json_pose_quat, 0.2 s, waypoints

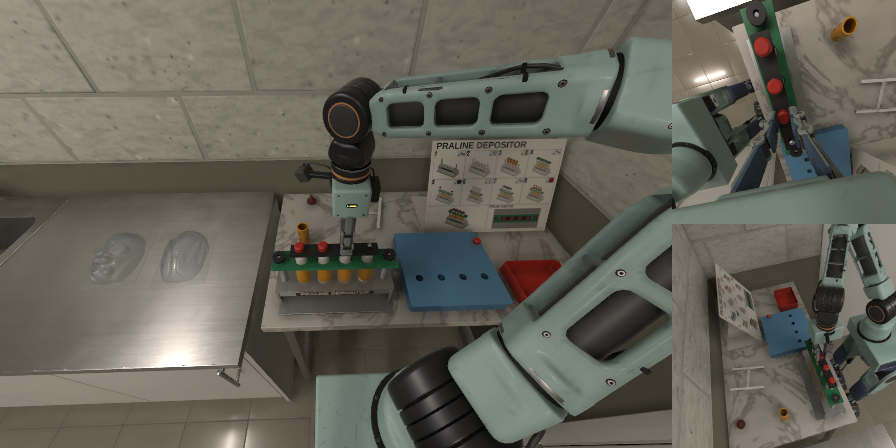R 331 100 228, 0 1 -100, 100 0 0, 20. Base. Camera 0 133 646, 68 -2 -74, -3 -100 0
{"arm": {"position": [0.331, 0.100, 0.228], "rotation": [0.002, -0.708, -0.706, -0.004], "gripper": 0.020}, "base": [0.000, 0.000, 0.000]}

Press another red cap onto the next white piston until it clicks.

{"arm": {"position": [0.331, 0.100, 0.230], "rotation": [-0.001, -0.708, -0.706, -0.001], "gripper": 0.034}}
